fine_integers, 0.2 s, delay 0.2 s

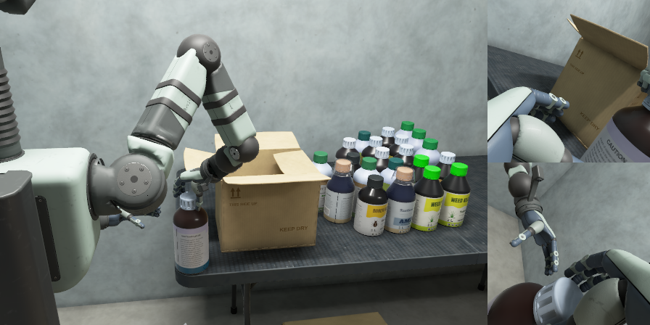R 364 -303 216, 16 16 -97, 68 70 22, 64, tips 12 1 104, 18 78 106, 3 78 105, -11 78 102. L 414 -194 142, -38 -91 -18, -92 39 0, 81, tips 13 10 103, 18 -89 104, 3 -89 105, -11 -90 102. Camera -624 -305 729, 91 -14 -38, -15 -99 1
36398,-30337,21635,11424,28183,3209,6440,1239,69,10439,1771,7762,10551,339,7776,10515,-1099,7776,10234,41431,-19441,14179,10112,-15243,8496,8060,1262,1028,10332,1774,-8899,10427,337,-8948,10526,-1055,-9013,10209

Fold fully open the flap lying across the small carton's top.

36437,-30338,27647,12515,27741,3235,6440,1226,36,10401,1816,7817,10543,333,7743,10515,-1095,7797,10233,41417,-19430,14198,10111,-15244,8497,8060,1260,1027,10332,1776,-8898,10428,337,-8947,10526,-1057,-9014,10208
